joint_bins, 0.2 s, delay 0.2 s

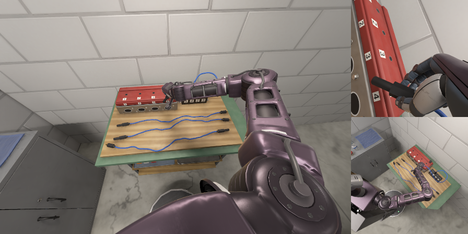R joints 86 52 -109 102 18 -47 64, 603 -219 184, 38 -25 -89, 90 34 29, 15, tips 15 25 104, 20 52 105, 5 53 105, -8 36 47, -18 35 43. Torso joints 791. Base. Head -25 52. Camera 119 -35 644, 55 -26 -79, -43 -90 0

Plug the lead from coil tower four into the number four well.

134 116 119 114 127 125 106 2 128 128 128 128 128 128 128 128 128 128 128 128 128 128 128 128 128 128 128 128 128
